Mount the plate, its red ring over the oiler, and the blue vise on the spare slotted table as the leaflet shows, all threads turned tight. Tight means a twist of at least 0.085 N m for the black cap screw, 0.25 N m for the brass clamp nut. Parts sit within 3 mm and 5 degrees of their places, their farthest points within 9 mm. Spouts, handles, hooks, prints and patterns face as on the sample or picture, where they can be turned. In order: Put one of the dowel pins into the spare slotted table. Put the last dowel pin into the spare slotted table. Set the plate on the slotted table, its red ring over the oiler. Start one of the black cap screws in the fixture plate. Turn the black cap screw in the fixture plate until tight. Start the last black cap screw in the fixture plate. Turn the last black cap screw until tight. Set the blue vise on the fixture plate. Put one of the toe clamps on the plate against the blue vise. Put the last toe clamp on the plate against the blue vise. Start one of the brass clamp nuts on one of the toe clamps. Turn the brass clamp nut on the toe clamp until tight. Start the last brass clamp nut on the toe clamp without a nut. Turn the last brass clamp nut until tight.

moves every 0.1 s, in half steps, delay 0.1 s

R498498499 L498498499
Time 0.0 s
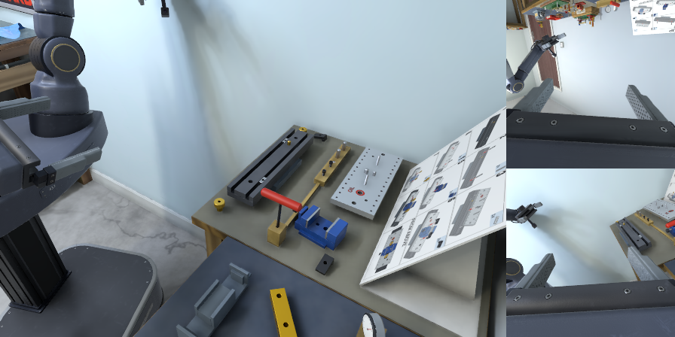C537 R433567362552517584574540446110e355503345 L443547496527508404596488526110e377502507

L502502501505500498500
L509508499511500493489
R497500501 L520520498524500485500
L535534497538500475471
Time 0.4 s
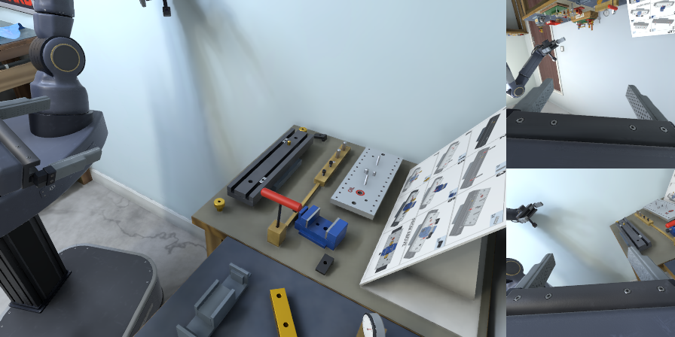C537 R433567362552517584574540446110e355503345 L445549495528515405595481525099e377502506

L549546498554504466500
L561556500569510458481
L568562500579514455500
L571564501583520456484
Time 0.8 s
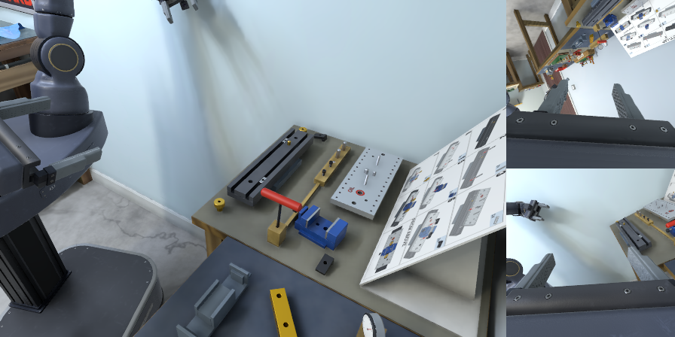C537 R433568362552517584574540446110e355503345 L457560495531548418586449502066e377502506

L571564503583526461500
L572564506584530463484
L571564507585534468500
L569560509582538475492
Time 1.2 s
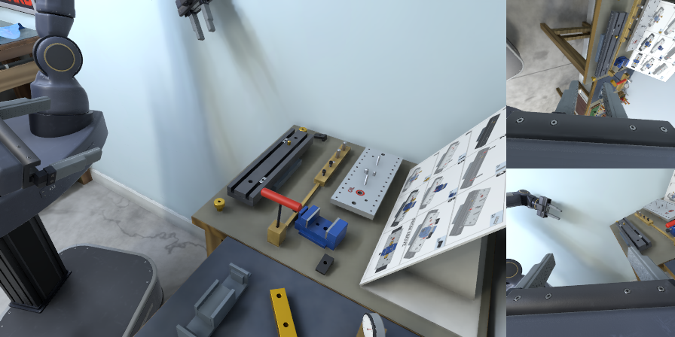C537 R433568362552517584574540446110e355503345 L472573496533579449565442452035e381503508

L571558509583542480500
L571554509581542485500
L563548507575540490500
L553540505565534497500
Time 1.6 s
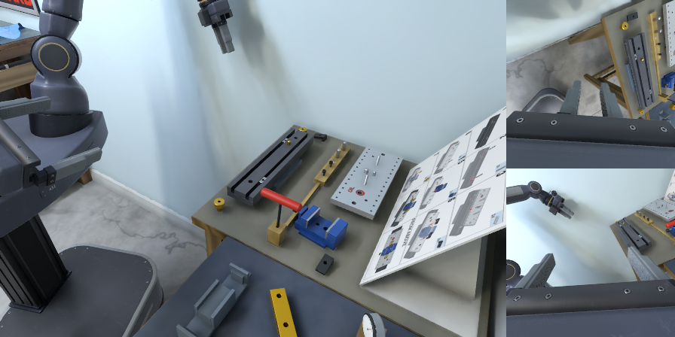C537 R433568362552517583573541446110e355503345 L487585497533594488539475411028e393506509

L538530507549526500500
L523518506532516500500
L511508504519508500500
hold
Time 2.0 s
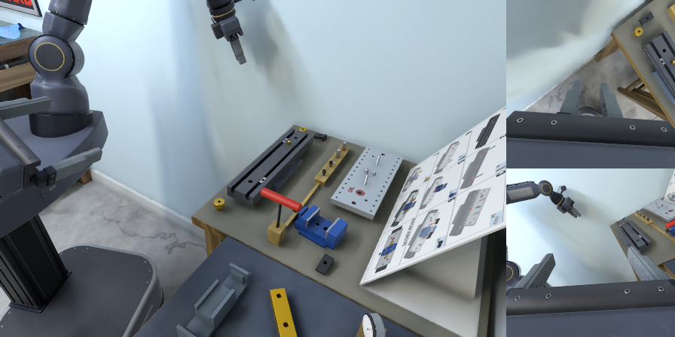C537 R433568362552517584574540446110e355503345 L493589498533594508526499403028e401508507

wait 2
L497500501
hold
L496500501
hold
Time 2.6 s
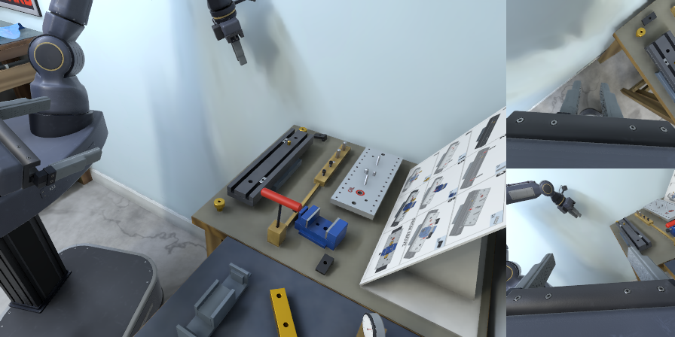C537 R433568362552517584574540446110e355503345 L493590498533594509526500403028e401508507

L495498502
hold
hold
hold
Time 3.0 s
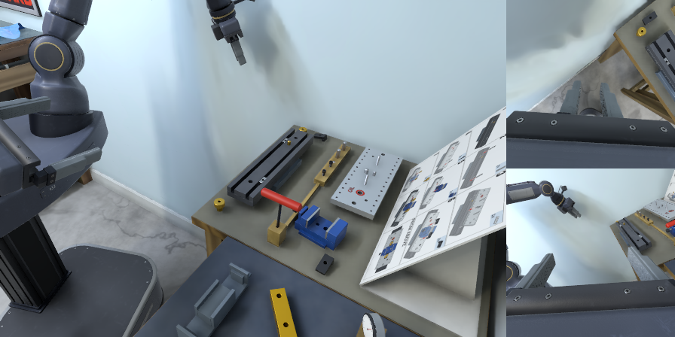C537 R433568362552517584574540446110e355503345 L493590498533594509526500403028e401508507

B503502497
B512507488
B524513476
B536520465
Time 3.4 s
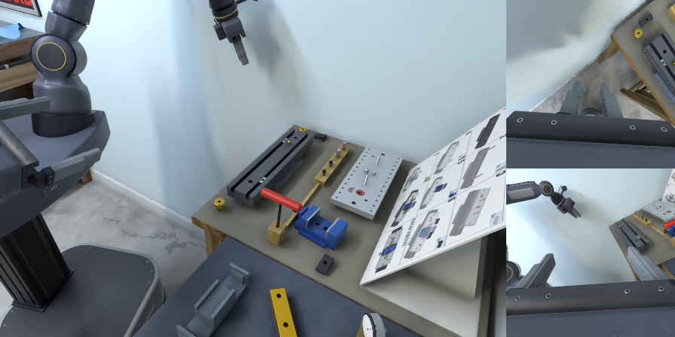C537 R435567361555517582572540443110e357503346 L499589495534594508522500403028e409508507

B545525456
B553528448
B557530444
L501500498 B558530444
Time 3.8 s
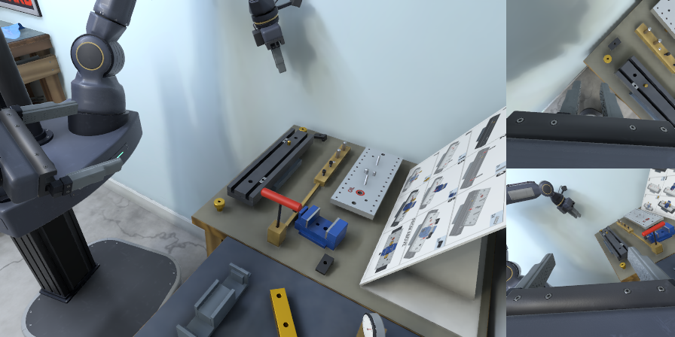C537 R448568355566517573563540434110e368503351 L530590479534594503509500400028e441508503

B557530444
B551526449
B543523457
B533518467
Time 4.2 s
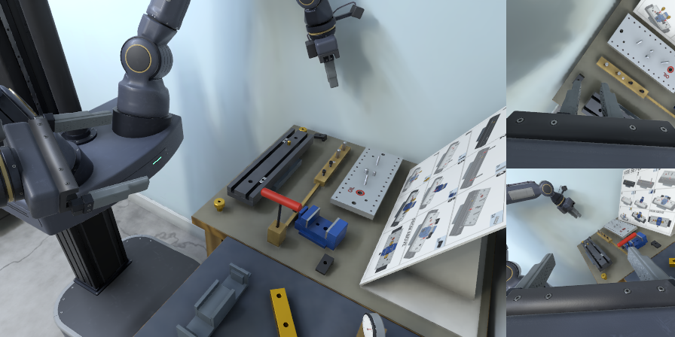C537 R459568347576518563553541425110e379503355 L559590457534594498494500400028e474508495

B523513477
B511506489
hold
hold
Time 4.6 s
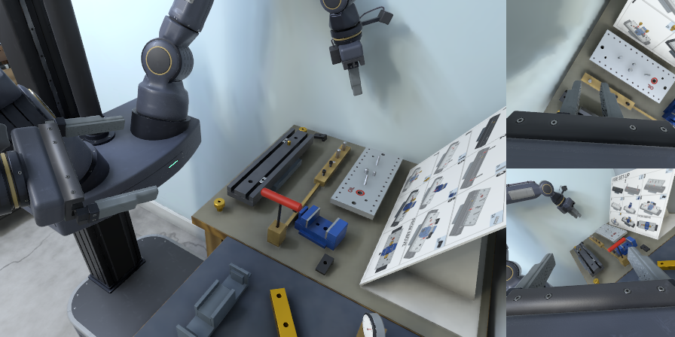C537 R462568344578517560550540423110e383503356 L566590450534594497490500401028e483508491

hold
hold
hold
hold
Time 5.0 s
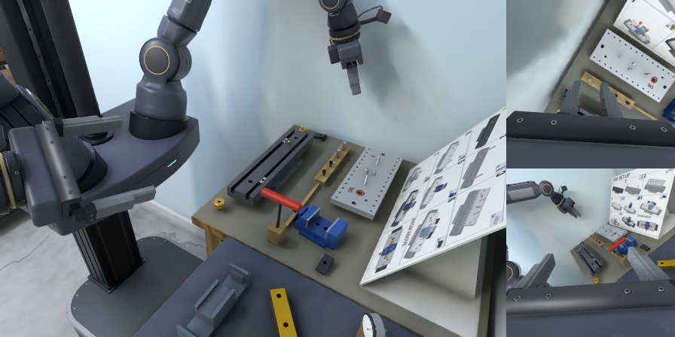C537 R462568344578517560550541423110e383503356 L566590450534594497490500401028e483508491

hold
hold
R497506501e501506498 L497506501e503508499
R499518502e501520498 L499518502e503520499
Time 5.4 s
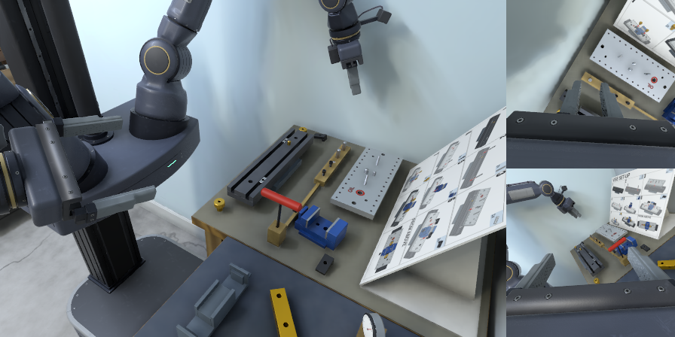C537 R462568344578517560550540423110e383503356 L566590450534594497490500401028e483508491

R499532502e500534500 L499532502e503534499
R498544499e503542497 L498542499e503542499
R497554501e509546492 L498554499e504546499
R497550501e506544496 L497550501e504544499
